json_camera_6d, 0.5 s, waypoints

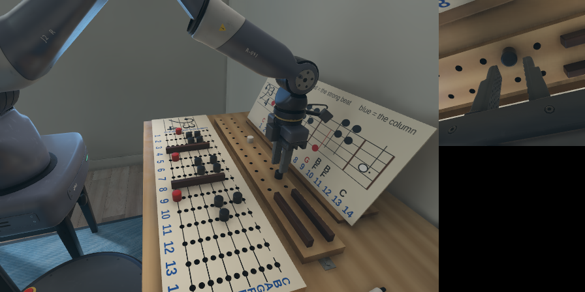R 155 46 592, -2 86 50, 27 49 -83, 30. Base. Camera 383, 1 -86 -50
{"arm": {"position": [0.155, 0.046, 0.592], "rotation": [0.963, -0.117, 0.243, 0.269, 0.488, -0.830], "gripper": 0.030}, "base": [0.000, 0.000, 0.000]}

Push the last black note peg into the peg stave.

{"arm": {"position": [0.159, 0.058, 0.604], "rotation": [0.963, -0.122, 0.239, 0.268, 0.491, -0.829], "gripper": 0.030}, "base": [0.000, 0.000, 0.000]}
